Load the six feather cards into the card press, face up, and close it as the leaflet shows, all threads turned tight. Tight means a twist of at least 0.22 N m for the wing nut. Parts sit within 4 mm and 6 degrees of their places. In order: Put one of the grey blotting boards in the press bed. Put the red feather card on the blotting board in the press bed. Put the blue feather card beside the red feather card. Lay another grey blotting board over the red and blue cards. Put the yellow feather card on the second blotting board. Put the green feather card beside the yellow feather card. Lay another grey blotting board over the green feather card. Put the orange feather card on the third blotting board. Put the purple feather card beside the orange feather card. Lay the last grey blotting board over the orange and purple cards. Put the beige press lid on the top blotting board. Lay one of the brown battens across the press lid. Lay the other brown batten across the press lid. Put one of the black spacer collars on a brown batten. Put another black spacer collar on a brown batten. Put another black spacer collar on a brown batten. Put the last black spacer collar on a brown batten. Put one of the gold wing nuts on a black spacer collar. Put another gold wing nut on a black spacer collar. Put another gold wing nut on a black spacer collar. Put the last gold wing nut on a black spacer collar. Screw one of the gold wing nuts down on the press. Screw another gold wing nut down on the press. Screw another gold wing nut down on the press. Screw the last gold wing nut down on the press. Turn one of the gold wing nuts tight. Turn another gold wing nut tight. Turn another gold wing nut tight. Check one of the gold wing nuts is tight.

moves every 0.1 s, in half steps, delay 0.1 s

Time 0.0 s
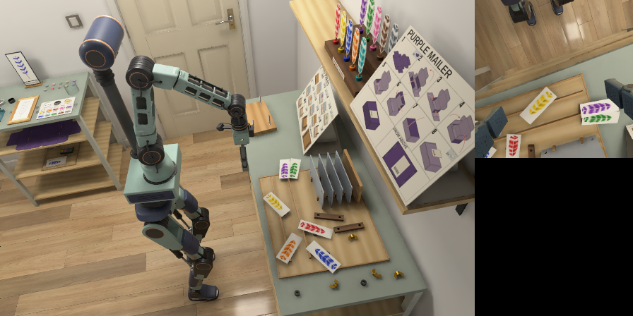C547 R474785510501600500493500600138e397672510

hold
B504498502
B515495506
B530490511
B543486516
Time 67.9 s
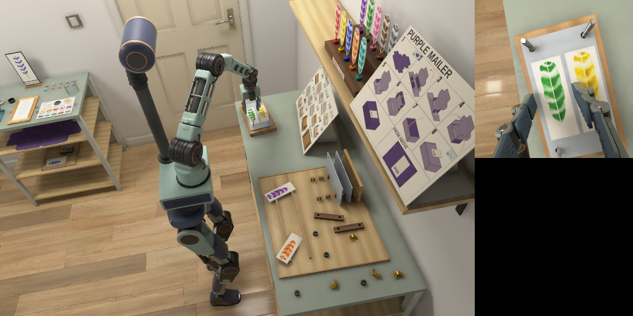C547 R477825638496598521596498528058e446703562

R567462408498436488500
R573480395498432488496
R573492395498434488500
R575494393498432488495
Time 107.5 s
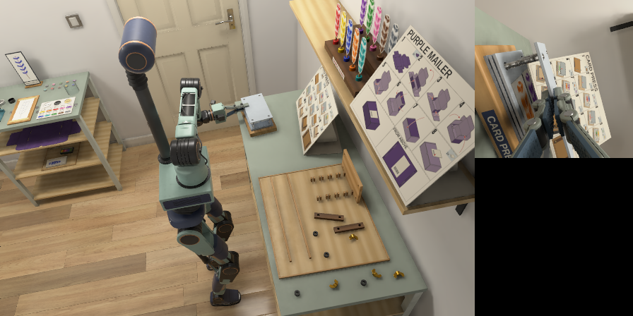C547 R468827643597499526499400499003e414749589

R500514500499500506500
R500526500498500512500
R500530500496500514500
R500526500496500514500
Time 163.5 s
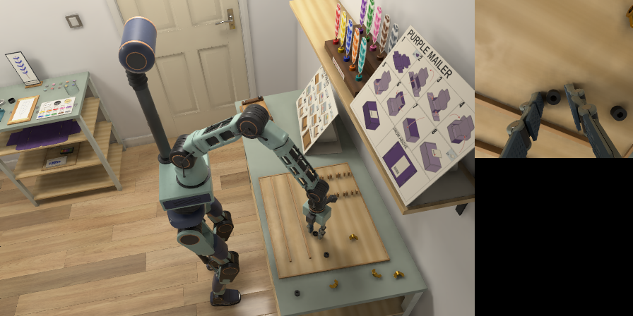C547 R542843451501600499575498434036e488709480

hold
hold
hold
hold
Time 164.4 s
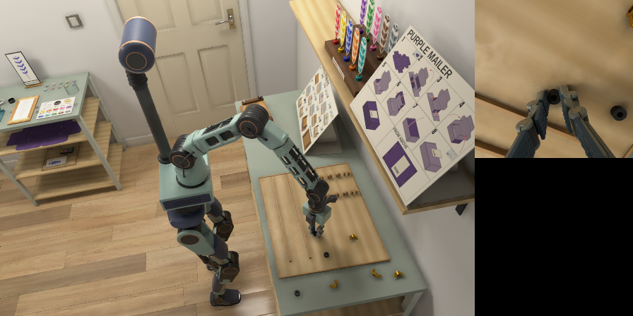C547 R542842451501600499576499435019e488709480

R475434569500436500500
R464456600500418502500
R460470618498408502500
R458478619498408502500
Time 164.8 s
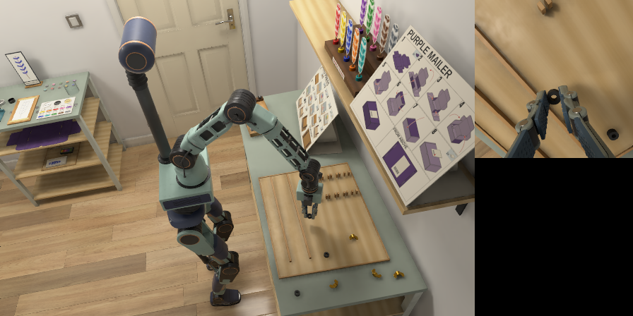C547 R536830468502600499598498482019e479696485

R458484619500408502500
R458486617501408504500
R456488621500406502500
R455488623500406502500e477482523
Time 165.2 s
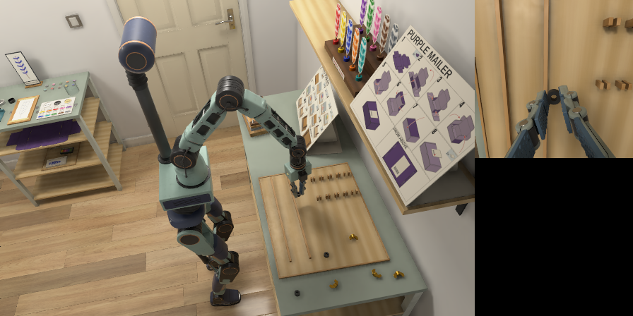C547 R527826495502600499586499551019e471688493

R456488619500408502500
R458490617500408502500
R455490623502406502500
R455488623500406502500
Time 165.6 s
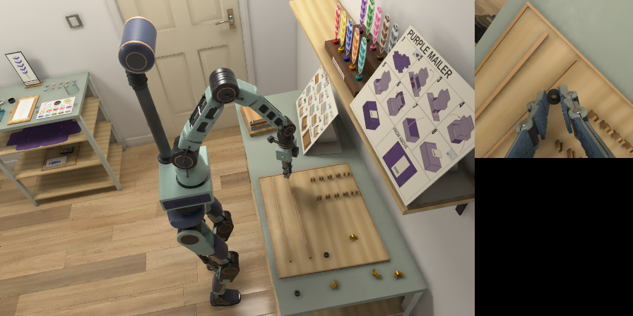C547 R517824521502600499532501595019e466685500

R456488619500406502500
R458490617500408502500
R458490619502408502500
R456488621502408502500
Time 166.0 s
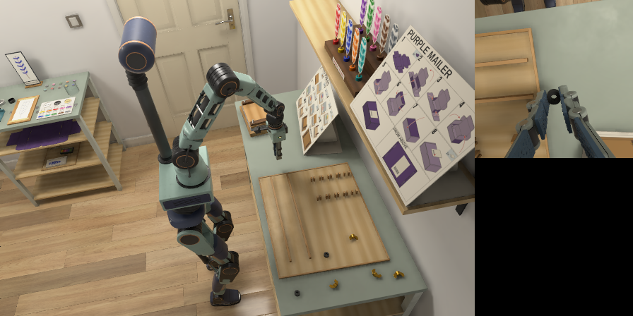C547 R508821548502600499461502592019e465684507

R456488621500406500500e518518531
R456490617500408500500
R458488617500408502500
R458488617500408502500
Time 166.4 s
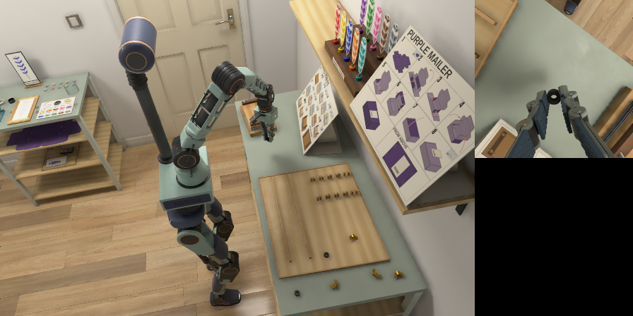C547 R498818575502600499410502544019e469688515

R458490619502408500500
R456488619502408500500
R456488621500406500500
R458490619500406500500
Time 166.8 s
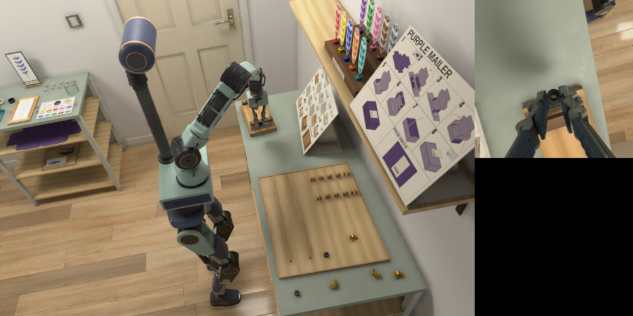C547 R488816601501600499403501475019e475697527

R458490619500406500500
R456490619502406500500
R456492621502406500500e499572581
R457494621500406500500
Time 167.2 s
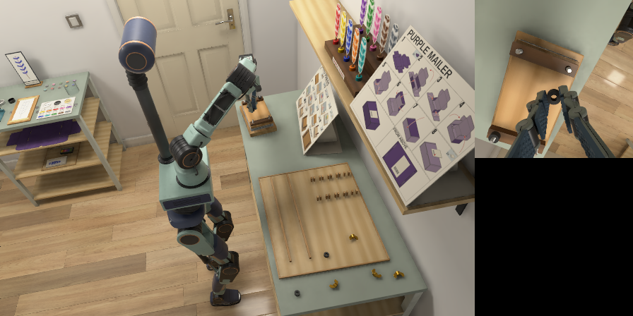C547 R479813627501600499443500418019e477710543

R460502620500408500500
R461510614502412500500
R468522589502428500500
R480528560502448498500
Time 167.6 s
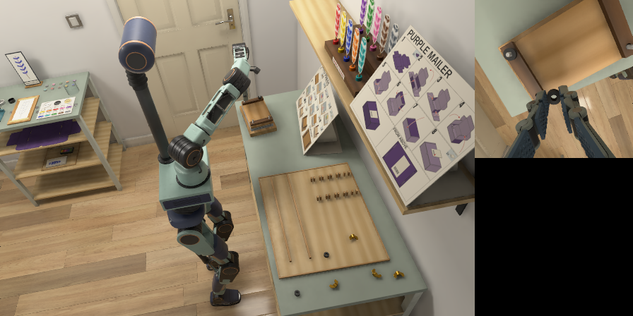C547 R469814652500600499507498400019e470728564

R492518529504474499500
hold
hold
R502500500500500500500
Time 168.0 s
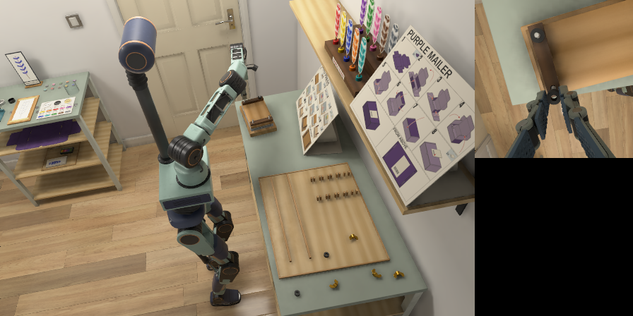C547 R468818658501600500524500403019e465735571

hold
R500500500
hold
R500504500500502498500
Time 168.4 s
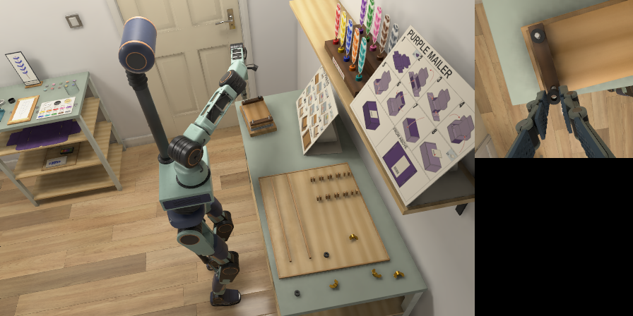C547 R468818658501600500525500403019e465735571

R500512500503502496500
R500512500503500496500
R500508500500500498500
R500506500
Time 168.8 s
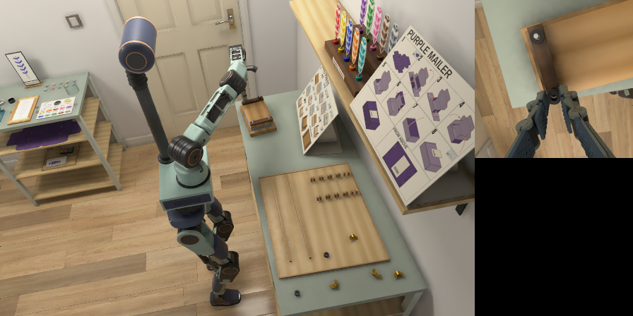C547 R468820658504600501524500403019e465735571

R498508500
R500510500
R500510500
hold
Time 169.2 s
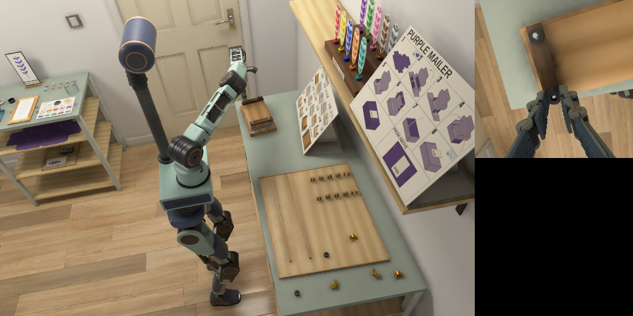C547 R468822658503600501524500403019e465736571

hold
hold
R500512500
R500524500
R500520500
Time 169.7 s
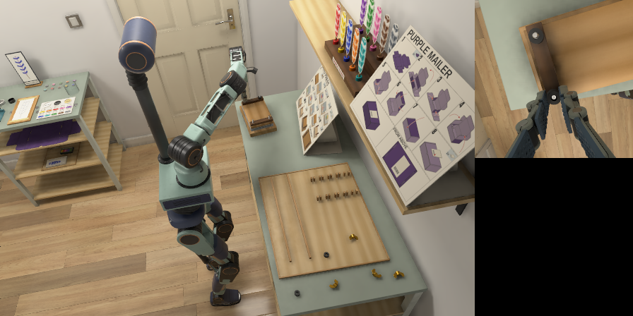C547 R468823658503600501524500403019e465736571

R500506500500500500513
hold
hold
hold
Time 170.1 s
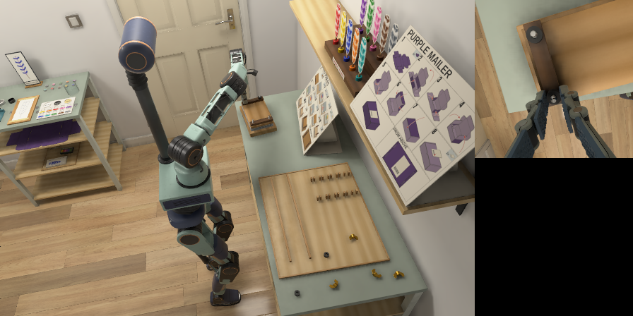C547 R468825658503600501524500403025e465738572

hold
hold
R504468482500514500500
R507442461502532500500e528444459
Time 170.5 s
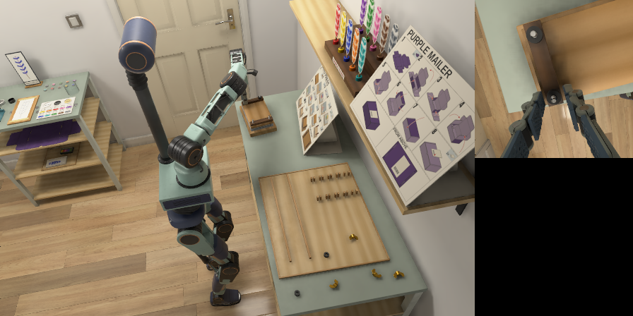C547 R467825658503600500523500403032e465737572

R516446425502552500500e544424431
R520472394502566500500e548414412
R523488376502574502500e541414403
R521496374500574502500e527422407
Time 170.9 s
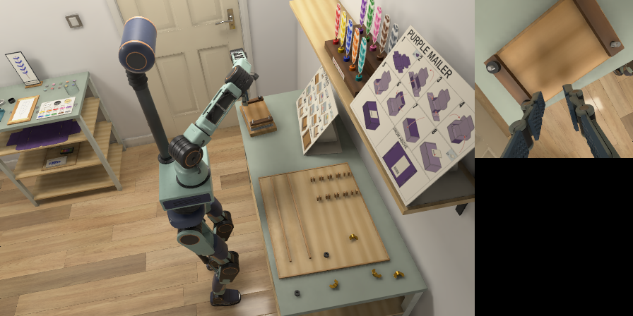C547 R471816640504600502481502402032e474722558

R522502378500574502500
R523506376500576502500
R523506376500574502500
R523506376500574502500
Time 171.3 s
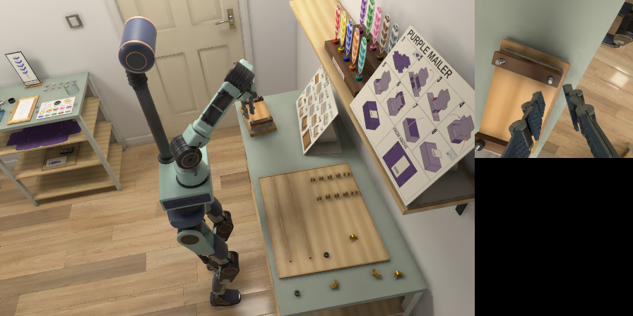C547 R476816612504600501431504428032e476704537

R523508376500576502500
R525508376500574502503
R524506378500574502500e469456433
R523506376500574502500
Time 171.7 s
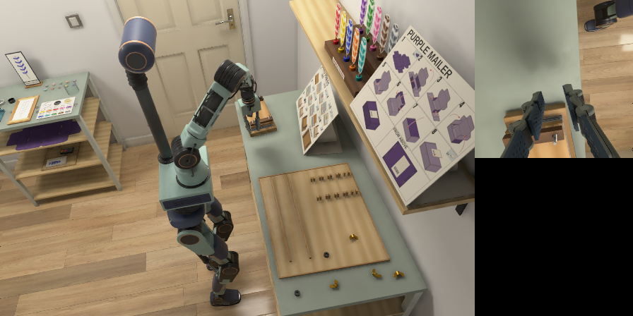C547 R481818585503600501403504476033e470691521

R523508374500574502500
R522506380500572500500
R524506378500574500500
R524506378500574500500
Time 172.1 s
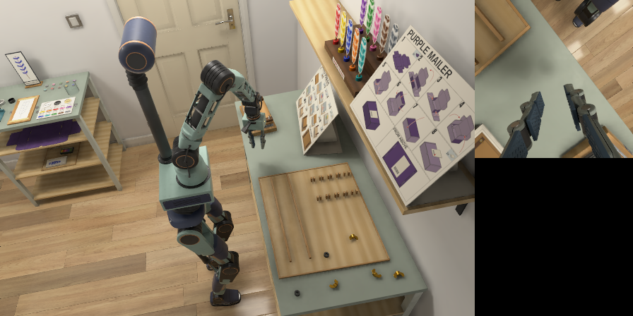C547 R486819558503600501405503532035e461682508

R524508378500574502500
R522508378500574502500
R523506376500574500500
R523506376500574500500
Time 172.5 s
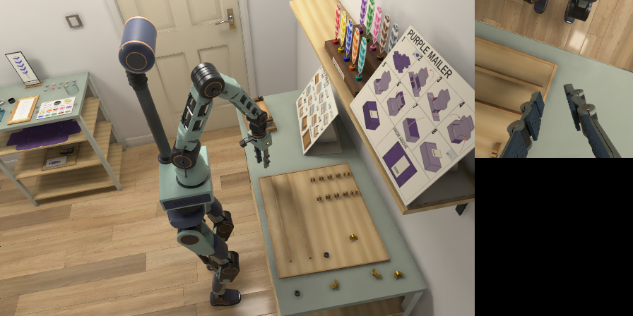C547 R492821530502600501438501579035e454678499

R524506380500572500500
R524506380498572500500e497502461
R523506376498572500500e501504460
R523506376500574500500
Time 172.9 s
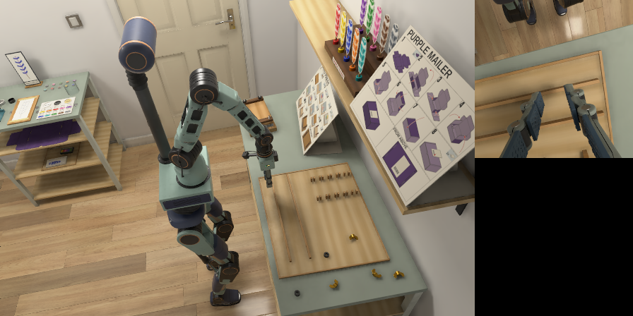C547 R497822503502600500489500599035e451677491

R525506376500574500500
R524506378498572500500
R525506376498574500503
R525508374500574500500
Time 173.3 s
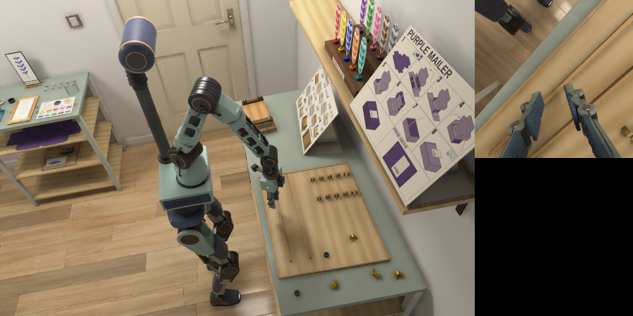C547 R502824476502600500545499589035e453679482

R525508376500572500500
R525506376498574502500
R522506378498574502500
R524508378500572500500e522532455
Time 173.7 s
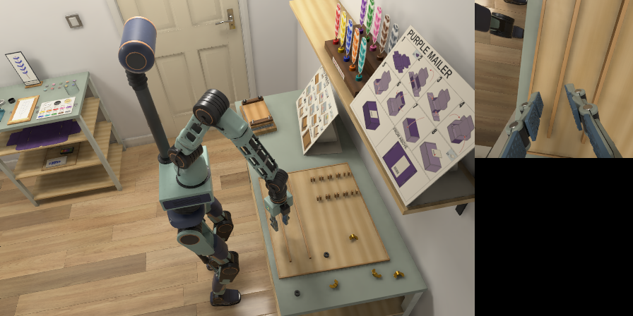C547 R507825448501600500586499551038e458684472

R525508376498574498500e523538451
R523508376498574500500
R523510376498574500500
R524516378498572500500
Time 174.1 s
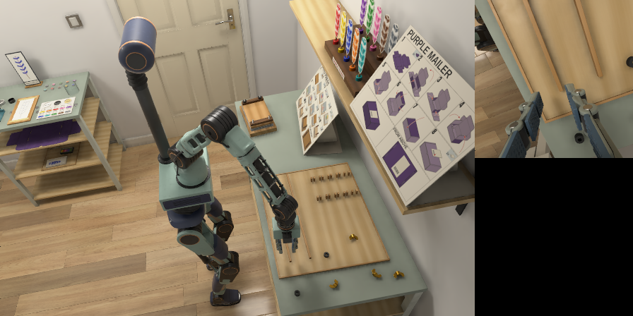C547 R512827421500600500600500496038e464693462

R522520382498572500500
R522524384498572500500
R519524404498560498500
R513520431498542498500
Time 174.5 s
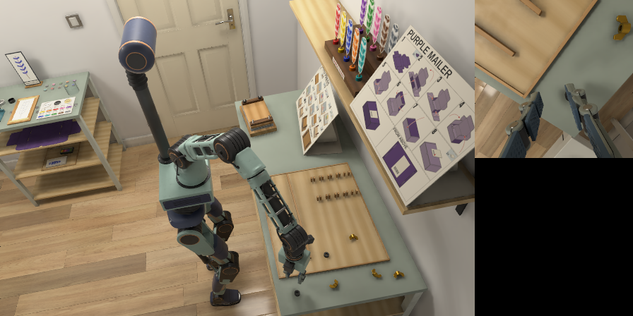C547 R516831395500600500584500445038e472707451

R507510463498522500500
R503504490498506500500
hold
hold
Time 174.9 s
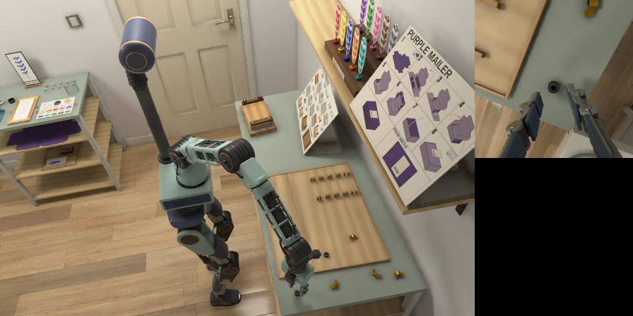C547 R518834388500600500575500434038e475714447

R500522500
R500544500500500498500
R500550500
R498542500
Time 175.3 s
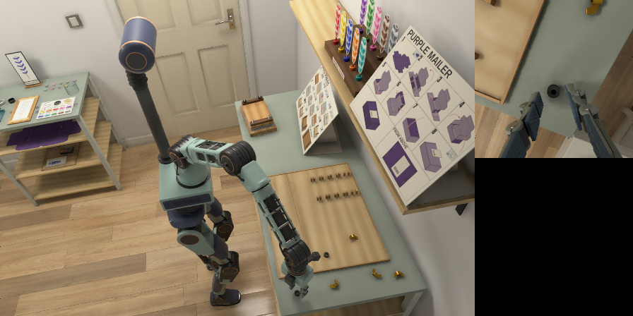C547 R518840388501600500575499434038e475716446

R500526500
hold
hold
R500500500500500500471
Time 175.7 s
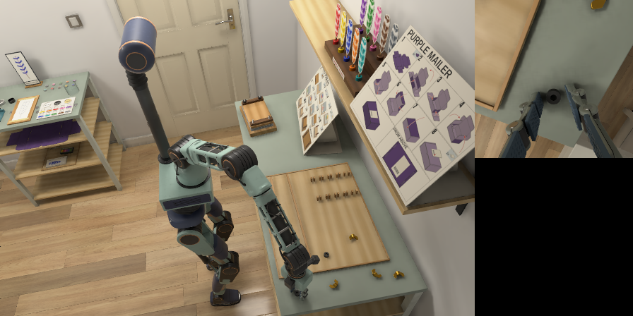C547 R518844388501600500575499434038e476720444

R500500500
hold
hold
hold
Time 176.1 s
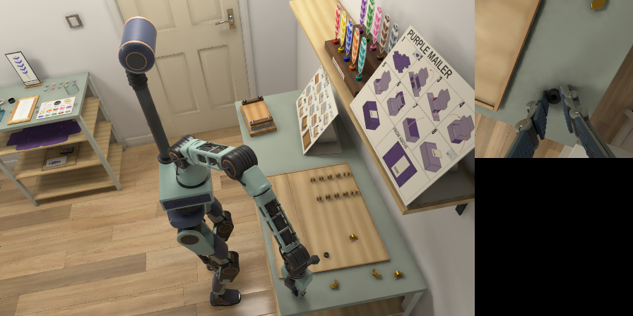C547 R518844388501600500575499434020e476720444

hold
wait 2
R500470518500492500500
R497444540500484500500
R494450578498474500500e482430542
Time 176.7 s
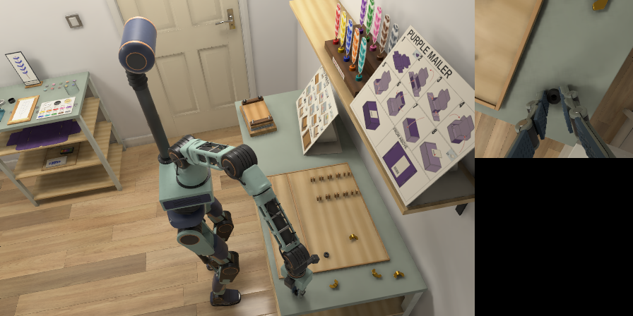C547 R518842389501600500576499436020e476717446

R492476608500466502500e483434550
R492488622500462502500
R491488626502460502500
R491488624502460502500
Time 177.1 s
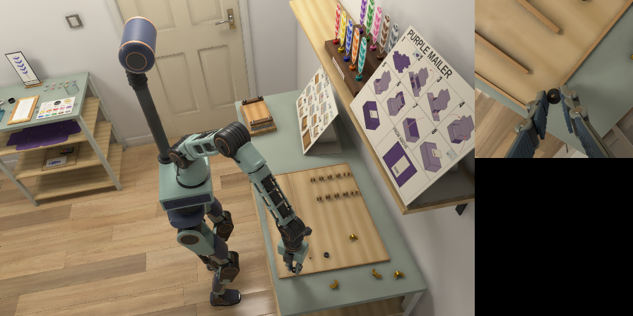C547 R516835411502600498590498456020e472702457

R491488626502462500500
R491488626502462500500
R491488624500460502500
R492490622500462502500
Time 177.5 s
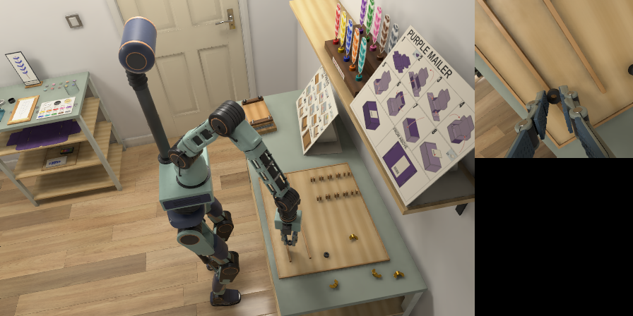C547 R514832439502600499599498484020e469692470

R491490626502462502500
R489488626502460500500
R492488622502462500500e482478546
R491488624502462502500e486482545
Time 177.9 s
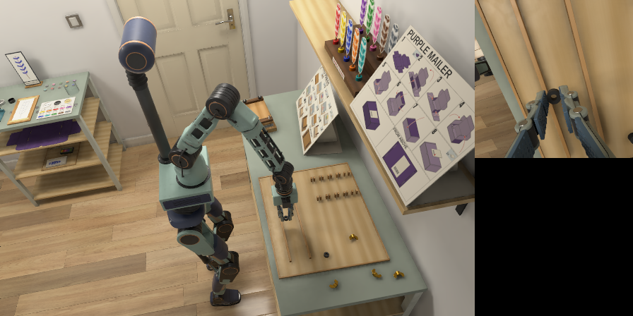C547 R512829466502600499599499514020e466686483

R492488622500462502500e488486547
R491490624500460500500e487488549
R491490624502460500500
R489488624502462500500
